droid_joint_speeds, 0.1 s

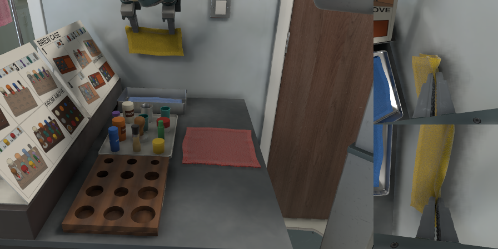R joints 72 -14 -80 44 30 -94 10, 784 59 319, 44 -42 -79, 59 -53 61, 5. L joints 66 23 -57 52 74 -58 -115, 892 175 324, 45 -42 -79, 58 -54 61, 5. Torso joints 944. Base. Camera -319 894 571, 68 -57 -46, -64 -77 1

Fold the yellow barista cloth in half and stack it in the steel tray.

[0.00, 0.00, 0.00, 0.00, 0.00, 0.00, 0.00, 0.98, 0.00, 0.00, 0.00, 0.00, 0.00, 0.00, 0.00, 0.99, 0.000, 0.000, 0.000, 0.00]
